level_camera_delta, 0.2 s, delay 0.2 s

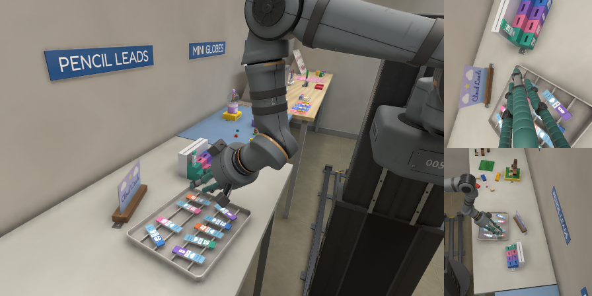R -38 403 614, -51 67 54, 79 10 61, 30. Base. Camera 1293, 2 43 90, 100 -5 0

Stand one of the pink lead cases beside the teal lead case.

R503505468451551520500 B500500500
